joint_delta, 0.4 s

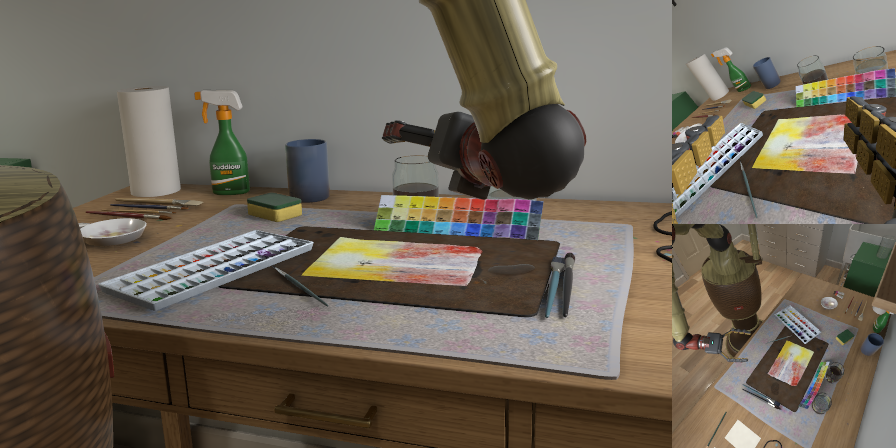R joints 25 40 31 87 77 84 42, 612 25 214, 26 95 -18, 88 -31 -36, 114. Torso joints 256. Camera 150 -741 389, 37 89 -28, 91 -40 -5

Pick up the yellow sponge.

R388507492485481452521489
